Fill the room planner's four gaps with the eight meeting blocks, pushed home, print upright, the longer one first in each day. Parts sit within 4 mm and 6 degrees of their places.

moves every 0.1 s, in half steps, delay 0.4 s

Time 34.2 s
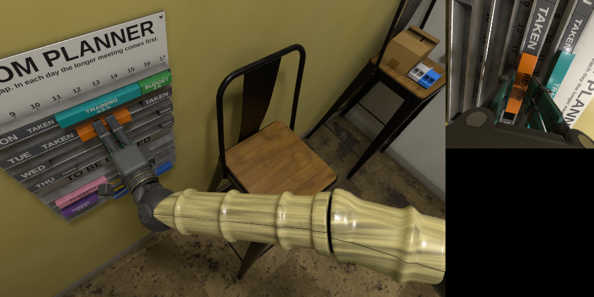C557 R449628345440499580500400499025e580567262

hold
R498500500500500500515
hold
hold
hold
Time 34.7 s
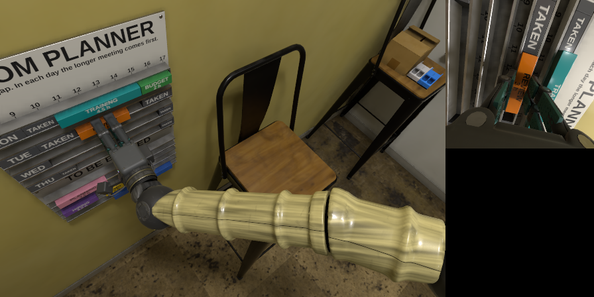C557 R448628345440499580500400498025e580567262

hold
hold
R508500490
R515500480
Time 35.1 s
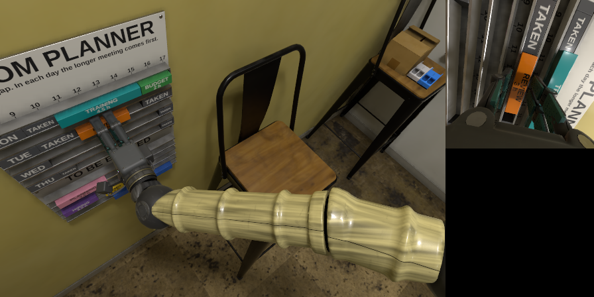C557 R448628345440499580500400498040e579568263

R525506469
R530520463
R526550473
R517576485
R510596498e486550526
